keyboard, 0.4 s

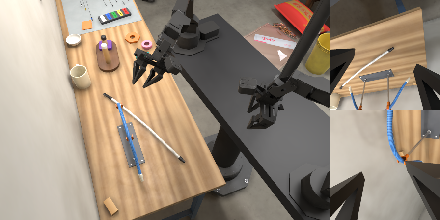R -92 668 557, -54 66 -52, 66 72 23, 47. L 269 705 438, -34 94 0, -24 -8 -97, 66. Camera 995, -1 83 56, 100 1 0

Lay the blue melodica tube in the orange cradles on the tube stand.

esc
